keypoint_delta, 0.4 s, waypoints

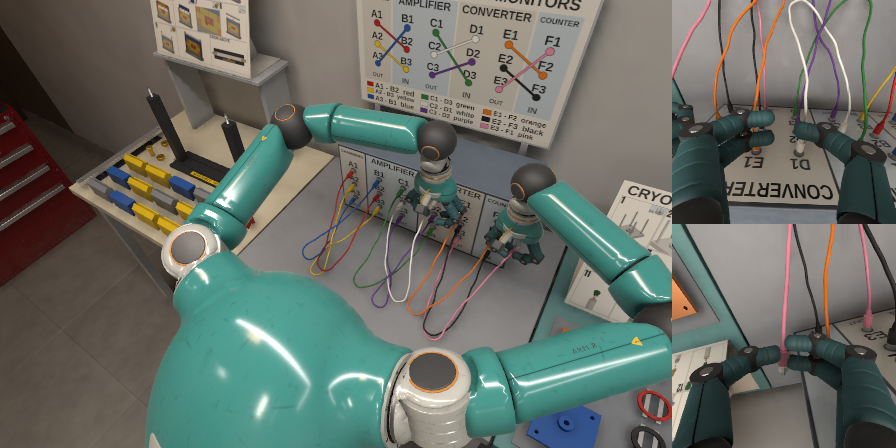R 316 741 545, 8 99 8, -69 -1 73, 4, tips 0 -12 129, 12 9 130, -12 9 130. L 156 685 622, 8 99 11, -83 1 56, 18, tips 0 18 129, 12 -17 130, -12 -17 130. Base. Camera 868, -7 74 67, 100 10 0

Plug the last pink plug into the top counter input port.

R468481527494500510494500496t500512493i500490495m500489494 L473500505496500501503500496t500500500i500500500m500500500
